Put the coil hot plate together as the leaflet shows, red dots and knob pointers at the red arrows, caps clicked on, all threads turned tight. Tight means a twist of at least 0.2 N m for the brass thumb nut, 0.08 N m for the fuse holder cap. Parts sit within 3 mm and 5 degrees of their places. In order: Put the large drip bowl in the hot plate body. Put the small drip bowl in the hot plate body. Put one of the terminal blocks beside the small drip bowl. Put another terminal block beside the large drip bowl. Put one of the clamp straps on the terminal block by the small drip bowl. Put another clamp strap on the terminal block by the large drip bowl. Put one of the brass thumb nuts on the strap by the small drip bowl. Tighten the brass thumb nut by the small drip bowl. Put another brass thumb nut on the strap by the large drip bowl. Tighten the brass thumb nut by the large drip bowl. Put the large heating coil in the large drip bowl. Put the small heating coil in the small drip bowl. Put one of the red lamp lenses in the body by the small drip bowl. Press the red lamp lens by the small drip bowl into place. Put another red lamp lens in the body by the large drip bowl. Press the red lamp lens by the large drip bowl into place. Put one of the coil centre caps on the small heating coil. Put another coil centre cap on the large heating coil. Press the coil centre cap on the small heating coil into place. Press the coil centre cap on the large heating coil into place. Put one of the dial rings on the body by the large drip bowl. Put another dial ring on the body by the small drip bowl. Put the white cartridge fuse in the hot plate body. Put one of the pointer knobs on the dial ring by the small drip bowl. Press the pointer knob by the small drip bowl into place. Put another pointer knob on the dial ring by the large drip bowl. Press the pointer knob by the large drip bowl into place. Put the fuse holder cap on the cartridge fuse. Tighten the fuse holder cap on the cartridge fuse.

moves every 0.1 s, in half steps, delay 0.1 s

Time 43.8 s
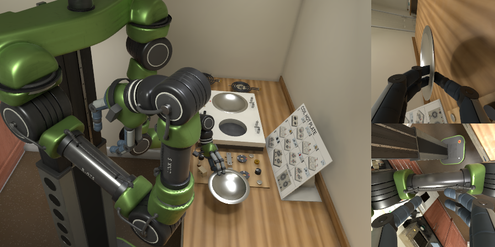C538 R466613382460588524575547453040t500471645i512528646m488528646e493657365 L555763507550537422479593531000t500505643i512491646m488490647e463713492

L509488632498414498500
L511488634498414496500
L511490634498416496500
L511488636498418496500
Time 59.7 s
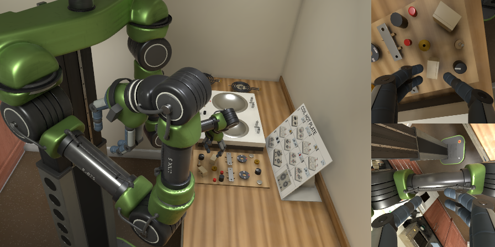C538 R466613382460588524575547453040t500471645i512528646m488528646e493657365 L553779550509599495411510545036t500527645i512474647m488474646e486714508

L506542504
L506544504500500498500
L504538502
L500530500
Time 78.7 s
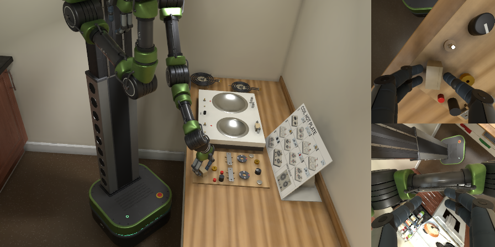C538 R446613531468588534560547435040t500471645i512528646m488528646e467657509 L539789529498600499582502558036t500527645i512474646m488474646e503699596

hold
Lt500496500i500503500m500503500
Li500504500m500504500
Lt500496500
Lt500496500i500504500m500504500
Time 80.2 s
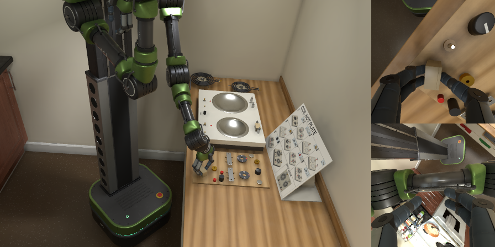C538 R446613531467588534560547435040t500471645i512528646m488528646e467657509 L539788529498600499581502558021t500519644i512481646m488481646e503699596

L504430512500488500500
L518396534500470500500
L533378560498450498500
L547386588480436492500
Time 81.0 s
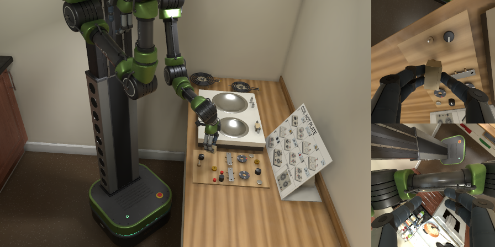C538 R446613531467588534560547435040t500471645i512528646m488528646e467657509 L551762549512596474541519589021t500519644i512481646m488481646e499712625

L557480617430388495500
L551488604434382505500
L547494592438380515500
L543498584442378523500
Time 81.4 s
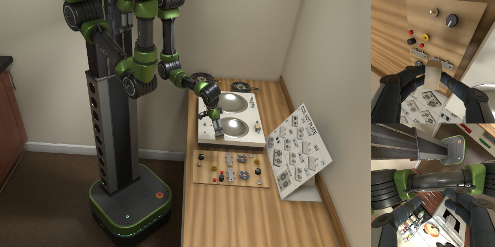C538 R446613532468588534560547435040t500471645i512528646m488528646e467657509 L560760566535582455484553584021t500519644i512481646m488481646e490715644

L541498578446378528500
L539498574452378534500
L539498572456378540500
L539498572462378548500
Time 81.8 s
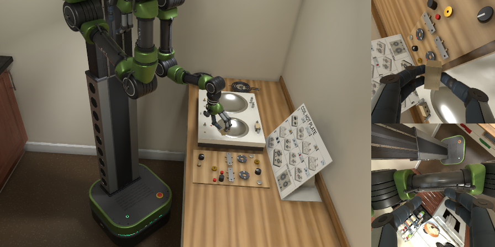C538 R446613532467588534560547435040t500471645i512528646m488528646e467657509 L567759577550578462431563537021t500519644i512481646m488481646e486715648

L541498572464380554500
L545496572471382558500
L547496576475382564500
L551496582481384568500
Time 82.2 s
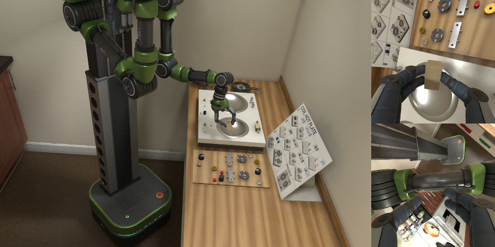C538 R446613532468588534560547435040t500471645i512528646m488528646e467657509 L573760587546586477412543481021t500519644i512481646m488481646e488715647

L555496590485386572500
L561496597493388576500t500487496
L567496605499390578500
L569496611501386568500
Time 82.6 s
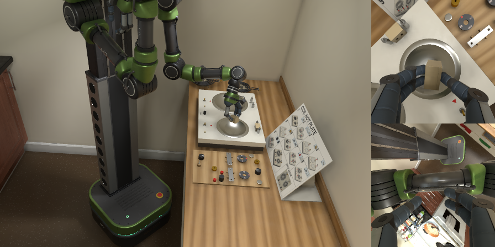C538 R446613532468588534560547435040t500471645i512528646m488528646e467657509 L583760604514599492437503422021t500519645i512481646m488481646e503714643

L567496613498382552500
L561496611498374532500
L557496609496368516500
L557496607496366506500
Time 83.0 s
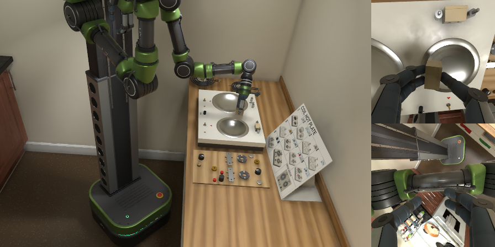C538 R447613532467588534560547435040t500471645i512528646m488528646e467657509 L592760619494600493490493401021t500519645i512481646m488481646e511712645

L559496609496364500500
L563498615498364498500
L567498621498362498500
L571500629498364496500
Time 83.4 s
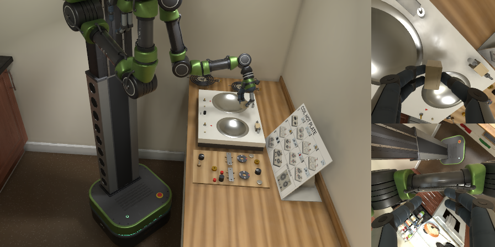C538 R446613532468588534560547435040t500471645i512528646m488528646e467657509 L602759637498599488560491421021t500519645i512481646m488481646e507713648

L575502635500368496500
L569516625500386494500
L559536603502412494500
L539550570502444496500
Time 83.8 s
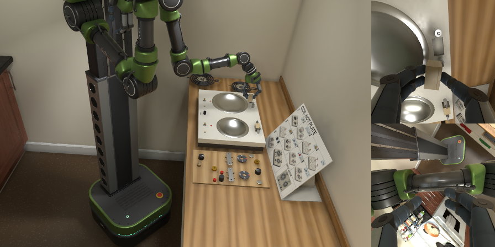C538 R447613532467588534560547435040t500471645i512528646m488528646e467657509 L615762659508599489598490483021t500519645i512481646m488481646e509713651

L518556538
L506544516504488498500
hold
L498508500
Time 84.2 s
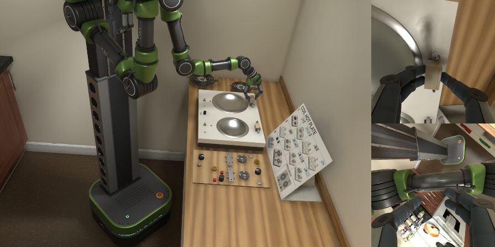C538 R447613532467588534560547435040t500471645i512528646m488528646e467657509 L618770664510599491599489496021t500519645i512481646m488481646e510712651

hold
hold
hold
hold
hold
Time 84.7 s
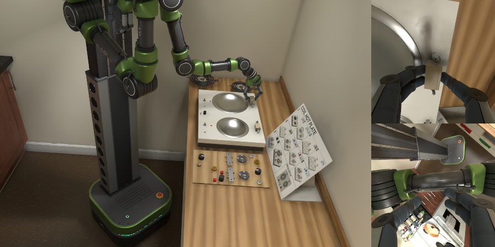C538 R447613532467588534560547435040t500471645i512528646m488528646e467657509 L618770664511599491599489496021t500519645i512481646m488481646e510712651

L496498498
L494496498
Lm500513495
hold
hold
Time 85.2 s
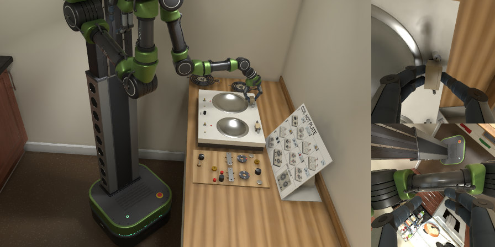C538 R447613532467588534560547435040t500471645i512528646m488528646e467657509 L618770664511599492599489496021t500519645i512482646m488481646e510712651

L502502496498500500500
L504504494
L506504494498500502500
L504504496
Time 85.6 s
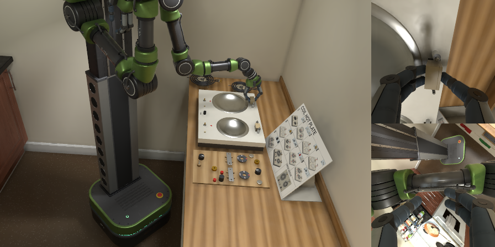C538 R447613532467588534560547435040t500471645i512528646m488528646e467657509 L619771663510599491599489496021t500519645i512482646m488481646e511712651

hold
hold
L496498500
hold
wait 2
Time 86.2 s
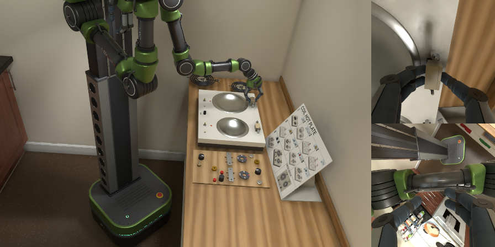C538 R447613532467588534560547435040t500471645i512528646m488528646e467657509 L619771663510599491599490496021t500519645i512482646m488481646e511712651

hold
L498500500500500498500
L496502500
L496506500
L496506502502498498500
L494504504
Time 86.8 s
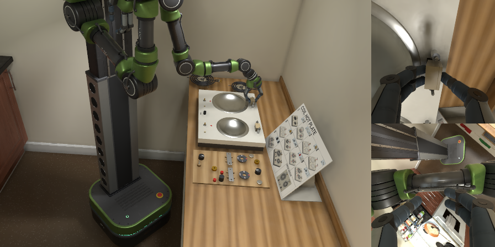C538 R447613532467588534560547435040t500471645i512528646m488528646e467657509 L619772663510599490599489496021t500519645i512482646m488481646e511712651

L492502506
L492500506
L494500504
L496504502502500504500
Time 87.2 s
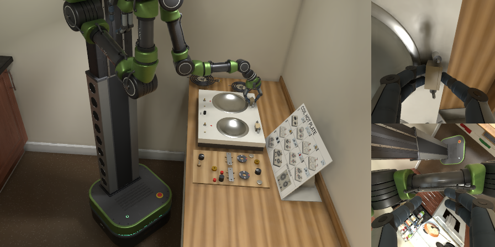C538 R447613532467588534560547435040t500471645i512528646m488528646e467657509 L618773663511599491599489497021t500519645i512482646m488481646e510712651

L498508500504500506500
L502510498508500512500
L504510496510500516500
L504508494512500518500
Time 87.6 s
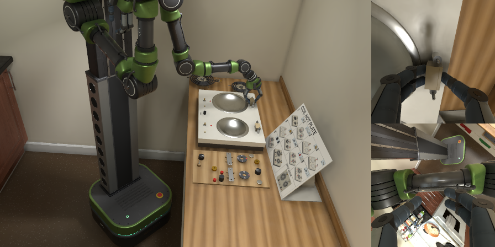C538 R446613532467588534560547435040t500471645i512528646m488528646e467657509 L619774663507600494600492496021t500519645i512482646m488482646e513711651

L504506494512500518500
hold
hold
L498498500502500502500
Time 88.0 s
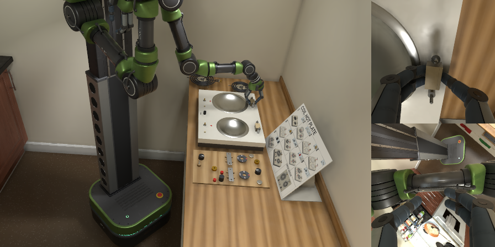C538 R447613532467588534560547435040t500471645i512528646m488528646e467657509 L619775662499600499600501496021t500519645i512482646m488482646e517710651

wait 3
L498498500t500493498i500506498m500506498
Lt500501500i500501500m500501500
Lt500502500i500499500m500499500
Lt500502500i500497500m500497500
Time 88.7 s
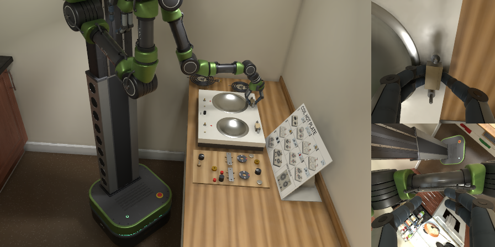C538 R446613532467588534560547435040t500471645i512528646m488528646e467657509 L619775662498600500600502496023t500521645i512481646m488481646e518710651

Lt500503500i500496500m500496500
Lt500508500i500492500m500492500
Lt500516500i500484500m500484500
Lt500522500i500478500m500478500
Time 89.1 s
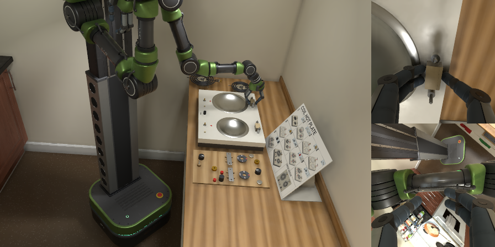C538 R447613532467588534560547435040t500471645i512528646m488528646e467657509 L619775662498600500600502496036t500527645i512475646m488475646e518710651

Lt500525500i500472500m500474500
Lt500519500i500478500m500480500
Li500488500
hold
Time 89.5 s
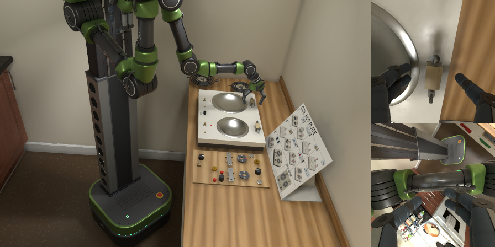C538 R447613532467588534560547435040t500471645i512528646m488528646e467657509 L619775662498600500600502496090t500554646i512447647m488448647e518710651

hold
hold
L498494500
L498490500
L494474494
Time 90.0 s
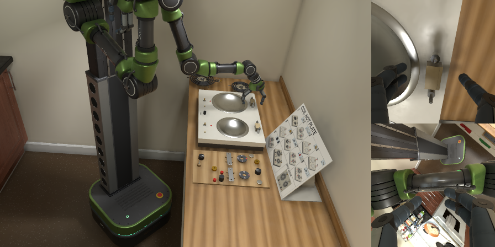C538 R447613532467588534560547435040t500471645i512528646m488528646e467657509 L620775662498600500600502496094t500556646i512445647m488445646e518710651

L490452486500504500500
L476442454500516500500
L459448406500532500500
L441466363500548500500
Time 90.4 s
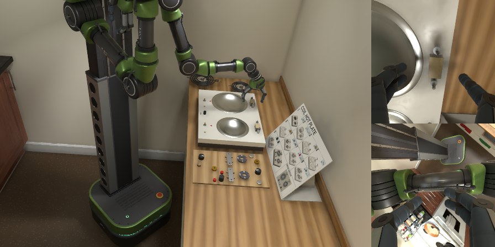C538 R447613532467588534560547435040t500471645i512528646m488528646e467657509 L617768657498600500599502490094t500556646i512445647m488445646e514711649

L429484337500562500500
L424492325500570498500
L422498323498576498500
L422498321498580500500
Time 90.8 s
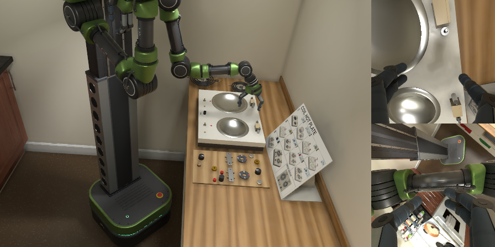C538 R446613532467588534560547435040t500471645i512528646m488528646e467657509 L608766633499600502592501461094t500556646i512445647m488445646e507713646

L422500323498584500500
L422500321498586500500
L422500321498586500500
L422500321496584500500
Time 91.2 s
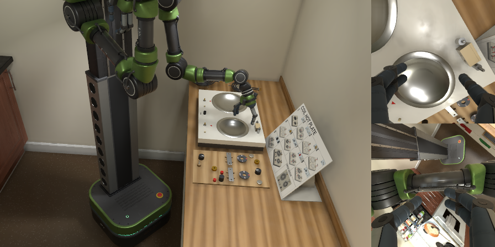C538 R446613532467588534560547435040t500471645i512528646m488528646e468657509 L596766605500600502565501424094t500556646i512445647m488445646e502714643

L422502321496582500500
L424512323496580502500
L424528327496574502500
L433548345498564502500
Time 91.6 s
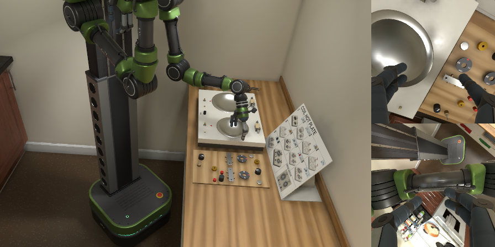C538 R446613532467588534560547435040t500471645i512528646m488528646e468657509 L584767577501600501526501403094t500556646i512445647m488445646e504713638

L445570374498550500500
L461578412498534500500
L478572448
L488554474498510500500
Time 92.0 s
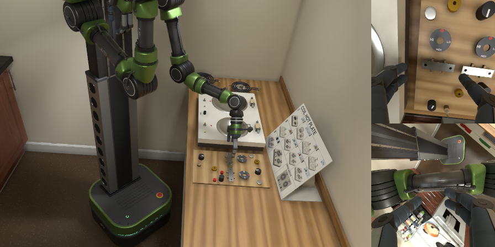C538 R446613531467588534560547435040t500471645i512528646m488528646e468657509 L576777558501600501499501400094t500556646i512445647m488445646e509711630

L494532490498504500500
hold
hold
hold
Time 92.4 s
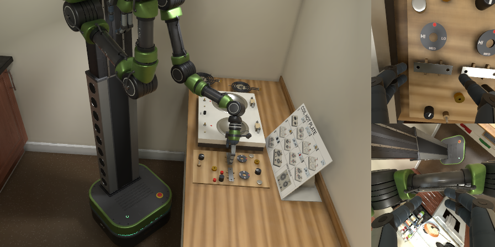C538 R446613532467588534560547435040t500471645i512528646m488528646e467657509 L575783555500600500497500400094t500556646i512445647m488445646e510710628

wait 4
L500498504
hold
hold
hold
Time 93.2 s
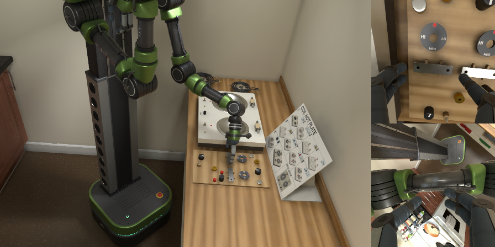C538 R446613532467588534560547435040t500471645i512528646m488528646e467657509 L575783556500600500497500400094t500556646i512445647m488445646e510710628

hold
L496512500
L494526500
L494538500
L496538500
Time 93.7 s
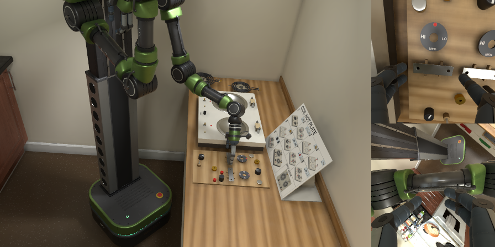C538 R446613532467588534560547435040t500471645i512528646m488528646e467657509 L575785555500600500497500400094t500556646i512445647m488445646e511710628

L496534502
L496526502
L498518502
hold
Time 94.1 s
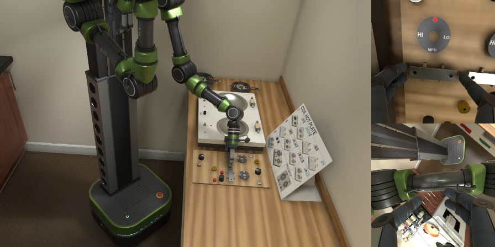C538 R446613532467588534560547435040t500471645i512528646m488528646e467657509 L575791555500600500497500400094t500556646i512445647m488445646e512710627

hold
hold
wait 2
Lt500496500i500504500m500506500
hold
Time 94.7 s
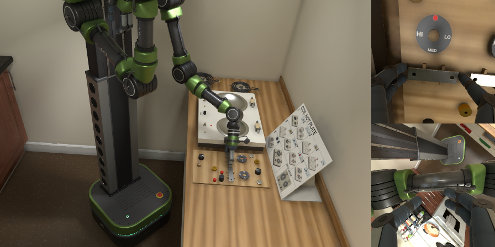C538 R446613532467588534560547435040t500471645i512528646m488528646e467657509 L575792555500600501497501400094t500556646i512445647m488445646e512710626

Lt500495500i500504500m500506500
L498500500t500495500i500505500m500506500
Lt500501500i500505500m500501500
Lt500501500i500505500
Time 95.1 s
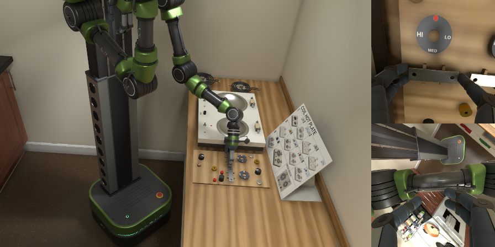C538 R446613532467588534560547435040t500471645i512528646m488528646e467657509 L575792555500600501497501400086t500552645i512448646m488450646e512710626

Li500505500
Li500506500
Li500501500
L498500502t500495500i500503500m500504500
Lt500490500i500506500m500508500
Lt500487500i500509500m500511500
L498498502i500510500
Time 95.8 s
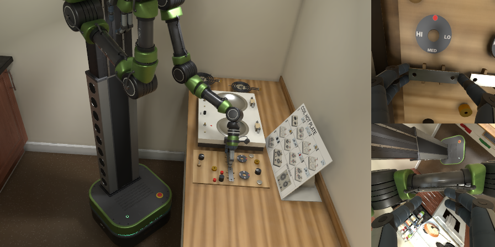C538 R446613532467588534560547435040t500471645i512528646m488528646e467657509 L575792555500600501497501400084t500551645i512451646m488451646e512710626

L498494502t500487500i500512500m500512500
L500476502
L502444504
L512408516
L526376534
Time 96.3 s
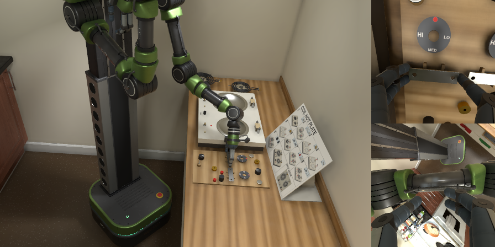C538 R446613531467588534560547435040t500471645i512528646m488528646e467657509 L575789555500600500497500400083t500551645i512451646m488451646e511710627

L551368562
L579378589500498502500
L599408615500500502500
L615440631500502502500
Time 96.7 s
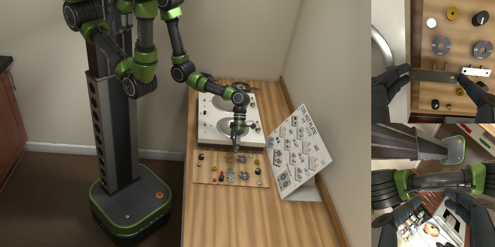C538 R446613532468588534560547435040t500471645i512528646m488528646e467657509 L584768565500600500497500400083t500551645i512451646m488451646e513710631

L623464639500504500500
L623480643502506500500
L617490635
L603496621502502500500
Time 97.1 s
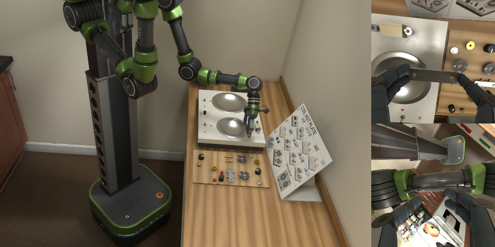C538 R447613532467588534560547435040t500471645i512528646m488528646e467657509 L603762587500600499495499400083t500551645i512451646m488451646e524707635

L581506595500498500500
L555516566
L530520538
hold
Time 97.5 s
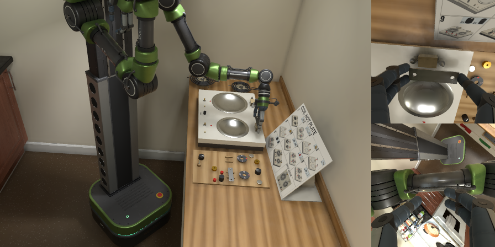C538 R447613532467588534560547435040t500471645i512528646m488528646e467657509 L615763601499600499495499400083t500551645i512451646m488451646e532704637

hold
hold
hold
hold
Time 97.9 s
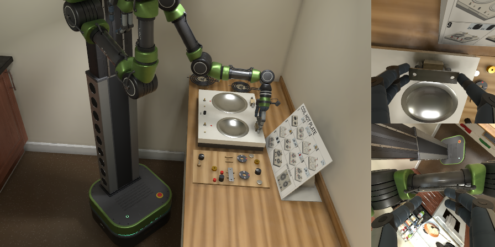C538 R446613532467588534560547435040t500471645i512528646m488528646e467657509 L617765603499600500496499400083t500551645i512451646m488451646e533703638

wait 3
L496496500
hold
hold
L496498500
hold
hold
L498504500502500502500
L498512502504500506500
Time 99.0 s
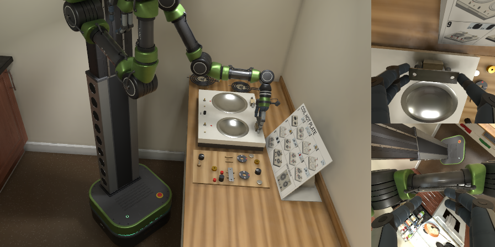C538 R447613532467588534560547435040t500471645i512528646m488528646e467657509 L617765603499600500496500400083t500551645i512451646m488451646e533703638

L498514502506500508500
L498514502
L498512500t500488500i500511500m500511500
L496518502t500488500i500511500m500511500
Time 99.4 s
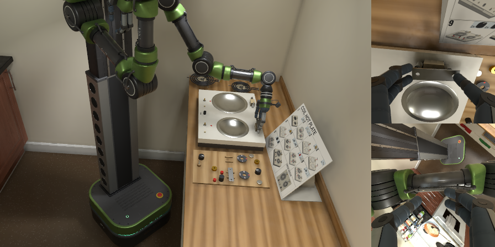C538 R446613532468588534560547435040t500471645i512528646m488528646e467657509 L617766603496600501496501400073t500545645i512456646m488456646e536701637

L496522502
L496528502t500488499
L496534502
L496538502
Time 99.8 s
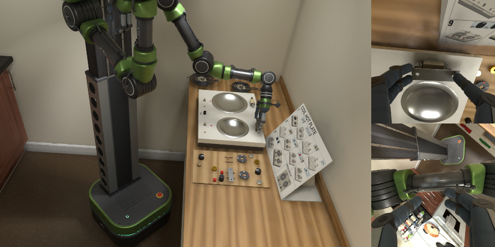C538 R445613532468588534560547435040t500471645i512528646m488528646e467657509 L617767603496600500496500400073t500545644i512456647m488456646e537701637

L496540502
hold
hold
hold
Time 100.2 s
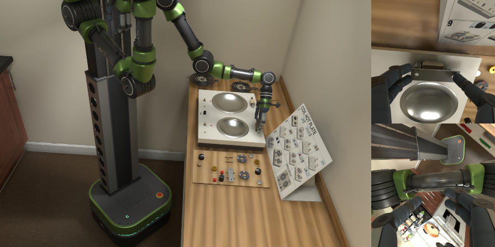C538 R445613532468588534560547435040t500471645i512528646m488528646e467658509 L617767602497600498495498400073t500544643i512455647m488455647e537701637

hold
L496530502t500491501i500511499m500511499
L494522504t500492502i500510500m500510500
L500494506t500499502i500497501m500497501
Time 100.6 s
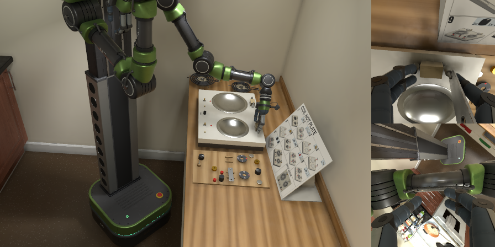C538 R446613531468588534560547435040t500471645i512528646m488528646e467658509 L617770602496600500495500400062t500542644i512463646m488464646e537701637

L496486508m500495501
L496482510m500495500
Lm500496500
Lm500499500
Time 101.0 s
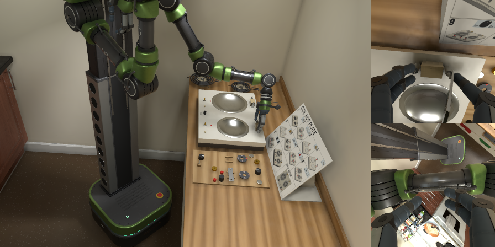C538 R446613532467588534560547435040t500471645i512528646m488528646e468657509 L617769603496600502496502400068t500544646i512460647m488460647e536701637

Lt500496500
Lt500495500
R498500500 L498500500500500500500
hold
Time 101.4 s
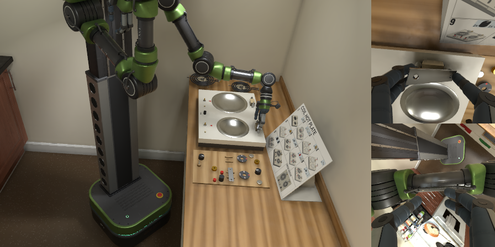C538 R446613532467588534560547435040t500471645i512528646m488528646e468657509 L617768603496600502496502400067t500543646i512460647m488460647e536701637

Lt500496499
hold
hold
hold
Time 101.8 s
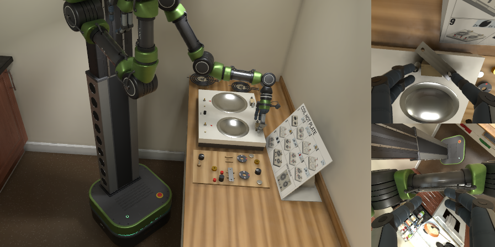C538 R446613532467588534560547435040t500471645i512528646m488528646e467657509 L617768603496600502496502400065t500541645i512460647m488460647e536701637

L498492500t500502500i500496500m500496500
L500488500t500512500i500488500m500488500
L506482502498500494500t500517500i500486500m500486500
L514480508496498490500t500513500
